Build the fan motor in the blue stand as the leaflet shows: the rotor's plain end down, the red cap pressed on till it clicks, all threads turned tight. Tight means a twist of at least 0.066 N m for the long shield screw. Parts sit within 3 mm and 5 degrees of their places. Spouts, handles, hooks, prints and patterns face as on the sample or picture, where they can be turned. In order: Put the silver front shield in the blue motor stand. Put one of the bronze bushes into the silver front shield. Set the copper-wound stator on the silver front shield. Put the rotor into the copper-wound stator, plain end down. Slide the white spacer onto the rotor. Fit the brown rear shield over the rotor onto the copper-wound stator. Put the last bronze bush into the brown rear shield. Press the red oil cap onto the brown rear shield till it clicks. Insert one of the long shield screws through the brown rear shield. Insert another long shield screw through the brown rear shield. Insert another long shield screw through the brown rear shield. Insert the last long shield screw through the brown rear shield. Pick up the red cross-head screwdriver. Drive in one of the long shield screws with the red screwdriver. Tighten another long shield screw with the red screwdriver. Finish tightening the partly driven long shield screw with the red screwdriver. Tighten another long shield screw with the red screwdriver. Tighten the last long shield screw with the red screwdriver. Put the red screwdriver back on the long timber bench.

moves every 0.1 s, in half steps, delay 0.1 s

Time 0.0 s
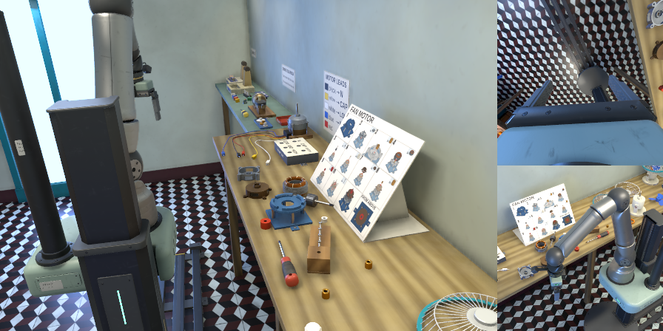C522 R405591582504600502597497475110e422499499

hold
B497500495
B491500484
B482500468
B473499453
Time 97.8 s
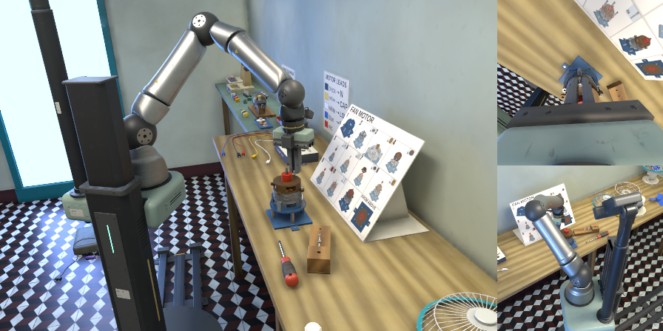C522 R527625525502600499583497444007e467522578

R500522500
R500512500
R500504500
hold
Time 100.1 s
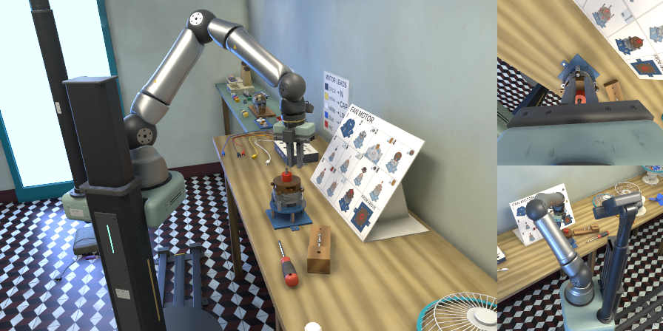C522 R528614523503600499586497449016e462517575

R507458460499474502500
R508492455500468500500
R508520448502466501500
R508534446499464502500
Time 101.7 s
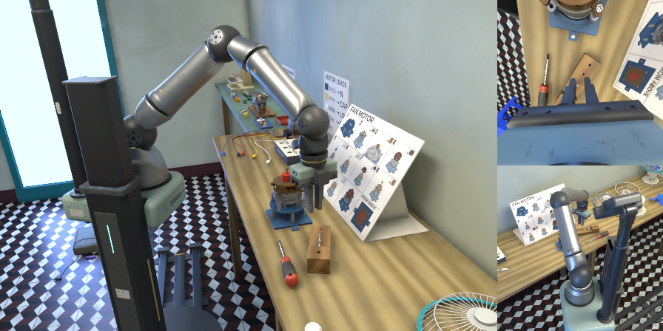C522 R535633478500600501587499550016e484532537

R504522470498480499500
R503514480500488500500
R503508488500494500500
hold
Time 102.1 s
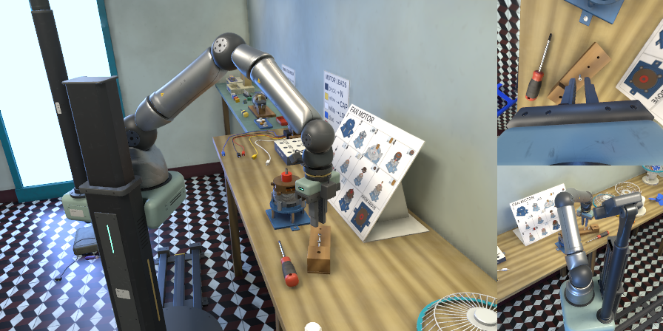C522 R536637472500600500579500561016e486535533

R500502500
hold
hold
hold
R499518502
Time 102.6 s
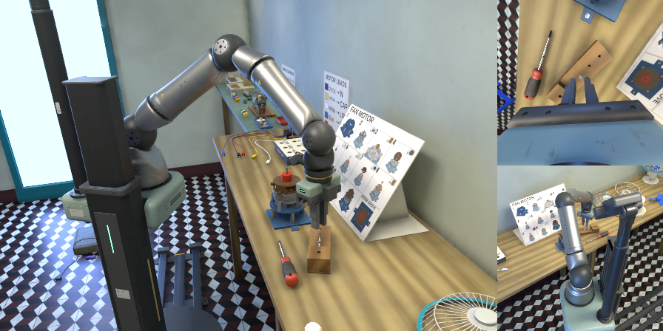C522 R536638472500600500579500562016e486535533

R499536502
R500538500
R498526499
R498514499
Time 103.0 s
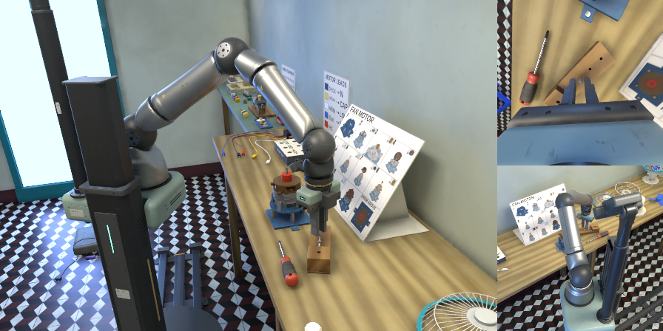C522 R536644472500600500579500562016e488538532

hold
hold
R501498502500500500484
hold
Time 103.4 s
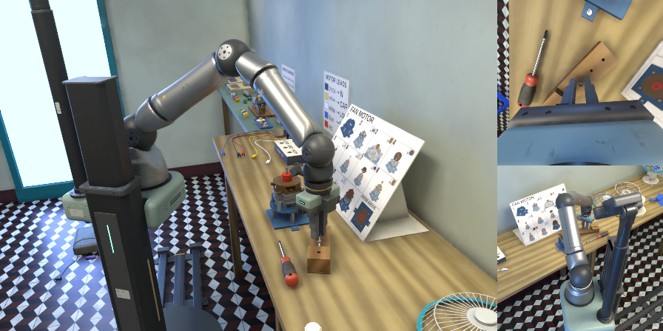C522 R536645472500600500579500562016e488539532

R500500500
hold
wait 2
R500480500
R500460500
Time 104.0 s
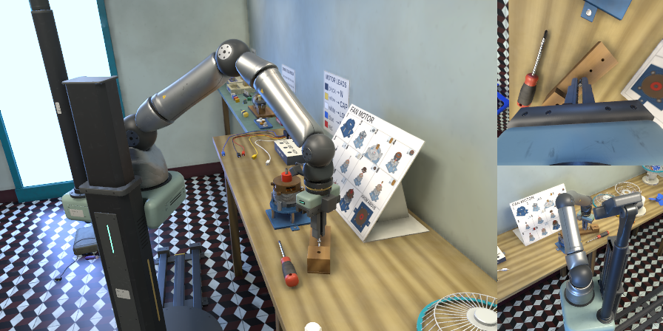C522 R536645472500600500579500562007e488538532

R497454503500494500500
R497462505500488500500
R491472512500478500500
R487482519500470500500
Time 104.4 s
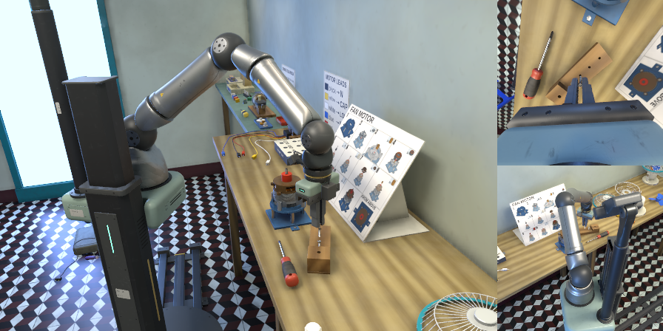C522 R535636473500600500574500567007e484532533

R484488523499466502500
R484488523499464502500
R486486521500462500500
R484486521500462500500
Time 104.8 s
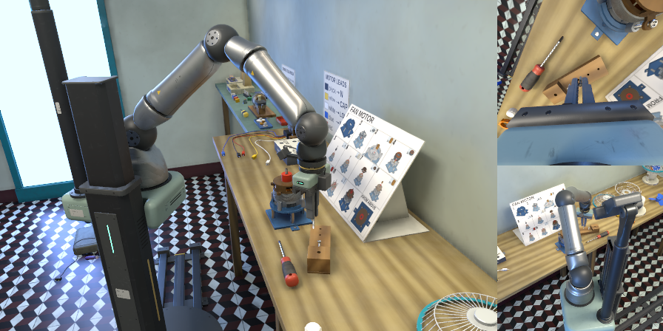C522 R532633477500600500554500584007e479527535

R484486521500464500500
R486488523502464501500
R484488523502464501500
R484486521500464500500
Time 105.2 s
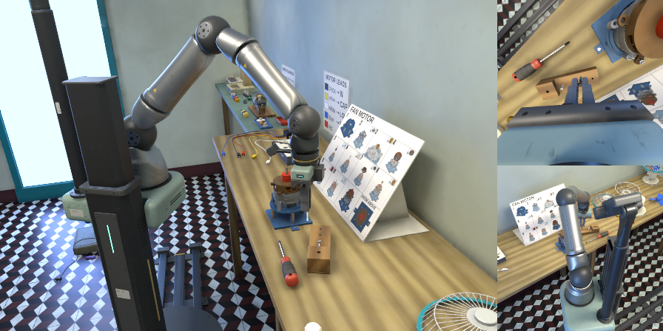C522 R528630482500600500528500596007e474521536

R484486521500464500500
R486486523500464500500
R486486523500464500500
R484488523500464500500
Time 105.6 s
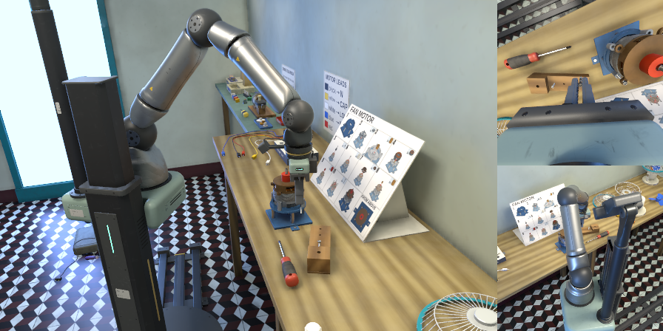C522 R525627487500600500501500600007e468516537

R484488521500464500500
R484486521500464500500
R486486521500464500500
R484486521499462502500
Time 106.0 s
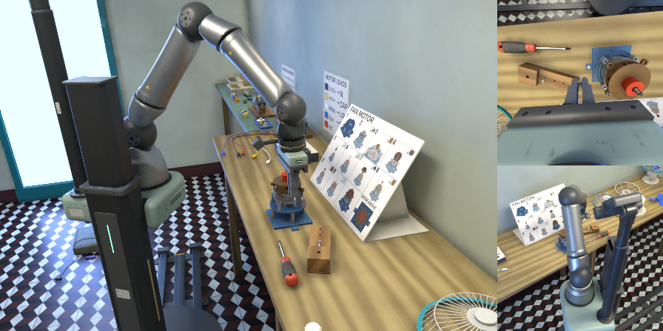C522 R521624492500600500473500596007e463512537

R484488521499462502500
R484486523502464501500
R484486523502464501500
R484488523500464500500
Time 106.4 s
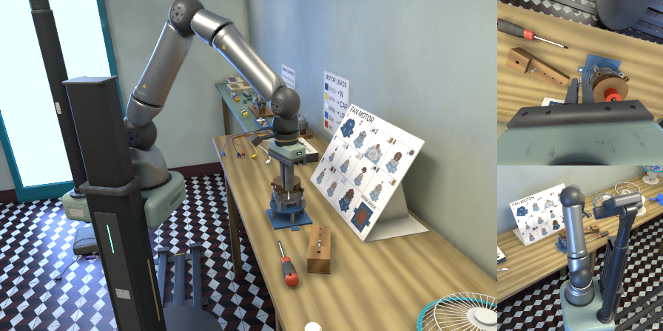C522 R518621496500600500447500585007e457509538

R486486521500464500500
R486486521500464500500
R487488519500468500500
R487492517500474500500
